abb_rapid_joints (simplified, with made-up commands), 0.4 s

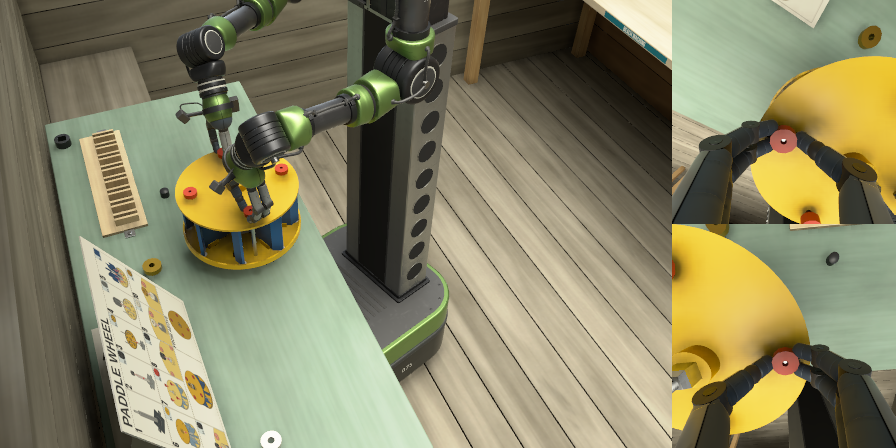R joints -24 -14 112 30 -72 129, 366 -38 189, -2 -1 -100, -31 -95 1, 19, tips 0 -19 145, 12 18 146, -12 17 146. L joints 0 -6 104 39 -93 100, 430 150 189, 0 1 -100, 10 -100 -1, 18, tips 0 19 145, 12 -15 145, -12 -17 146. Torso joints 816. Base. Camera 978 1082 1230, -45 -54 -71, -77 64 -1
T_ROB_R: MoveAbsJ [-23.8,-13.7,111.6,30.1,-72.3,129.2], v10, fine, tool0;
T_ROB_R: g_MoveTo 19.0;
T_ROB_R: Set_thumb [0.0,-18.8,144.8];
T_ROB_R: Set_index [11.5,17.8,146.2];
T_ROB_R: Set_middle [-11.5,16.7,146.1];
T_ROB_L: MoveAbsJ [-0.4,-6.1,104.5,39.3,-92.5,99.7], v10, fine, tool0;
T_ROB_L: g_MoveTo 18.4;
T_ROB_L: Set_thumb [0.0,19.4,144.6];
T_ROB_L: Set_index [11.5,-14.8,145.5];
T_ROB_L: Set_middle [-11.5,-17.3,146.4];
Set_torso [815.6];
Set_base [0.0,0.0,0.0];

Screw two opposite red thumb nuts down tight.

T_ROB_R: MoveAbsJ [-28.2,-16.7,114.3,15.9,-60.6,155.3], v150, fine, tool0;
T_ROB_R: g_MoveTo 5.5;
T_ROB_R: Set_thumb [0.0,-18.8,145.8];
T_ROB_R: Set_index [11.5,16.8,146.3];
T_ROB_R: Set_middle [-11.5,15.7,146.1];
T_ROB_L: MoveAbsJ [-0.3,-1.8,100.1,40.3,-107.5,82.0], v50, fine, tool0;
T_ROB_L: g_MoveTo 4.7;
T_ROB_L: Set_thumb [0.0,20.3,144.6];
T_ROB_L: Set_index [11.5,-13.8,145.5];
T_ROB_L: Set_middle [-11.5,-17.2,147.4];
Set_base [0.0,0.1,0.0];
